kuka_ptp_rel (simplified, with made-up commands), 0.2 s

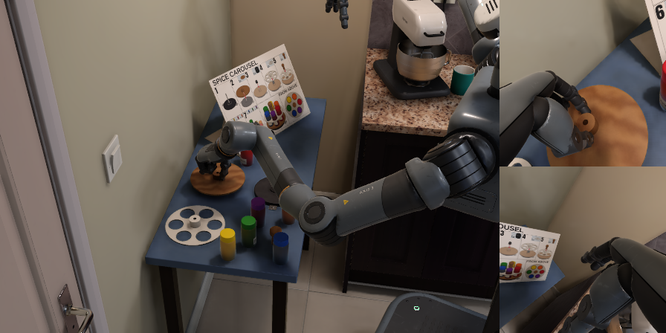R joints 114 75 -75 92 -99 112 -97, 532 -221 423, 0 0 -100, 64 -76 0, 96, tips 17 -13 122, 29 106 123, 6 107 125, -18 107 121. L joints 46 31 -42 78 34 -62 47, 725 121 37, 0 -17 -99, -100 0 0, 9, tips 13 -28 123, 25 -65 124, 6 -44 69, -13 -41 61. Torso joints 492. Camera -61 1255 1059, 41 -69 -59, -86 -51 -1

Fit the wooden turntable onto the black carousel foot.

L: PTP_REL {A1 0.61, A2 1.69, A3 1.87, A4 5.32, A5 0.97, A6 -5.13, A7 0.90}
L: GRIP(0.0)
L: SET_thumb({thumb_x 1.4, thumb_y -0.6, thumb_z -0.5})
L: SET_index({index_x 0.0, index_y 1.0, index_z -0.3})
L: SET_middle({middle_x 0.0, middle_y -0.1, middle_z -1.8})
L: SET_ring({ring_x 0.0, ring_y 0.0, ring_z -1.8})
